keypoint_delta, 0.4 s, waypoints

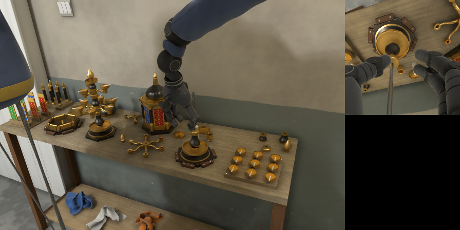R 14 486 923, 14 96 25, -71 -8 70, 41, tips 0 -32 176, 15 31 178, -15 32 178. Camera 643, -3 44 90, 100 6 0

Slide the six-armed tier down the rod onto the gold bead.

R397542590480506484463514439t500501501i500498501m500497501
